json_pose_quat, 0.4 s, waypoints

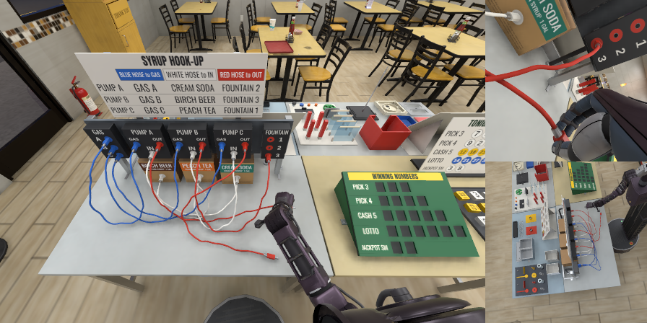R 442 -226 123, 9 -42 -90, 97 -17 18, 11, tips 11 27 105, 20 50 105, 6 52 106, -9 36 47, -18 35 43. Base. Head -9 49. Camera 127 -14 774, 65 -10 -75, -15 -99 0
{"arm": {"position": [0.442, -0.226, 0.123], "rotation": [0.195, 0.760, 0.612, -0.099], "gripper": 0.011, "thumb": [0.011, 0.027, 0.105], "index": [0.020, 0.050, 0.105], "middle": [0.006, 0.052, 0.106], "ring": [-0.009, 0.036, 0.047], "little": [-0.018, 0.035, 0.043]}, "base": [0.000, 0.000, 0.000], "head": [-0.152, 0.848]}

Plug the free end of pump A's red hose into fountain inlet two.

{"arm": {"position": [0.465, -0.217, 0.157], "rotation": [0.149, 0.653, 0.737, -0.095], "gripper": 0.000, "thumb": [0.012, 0.042, 0.100], "index": [0.019, 0.044, 0.103], "middle": [0.005, 0.043, 0.102]}, "head": [-0.152, 0.847]}
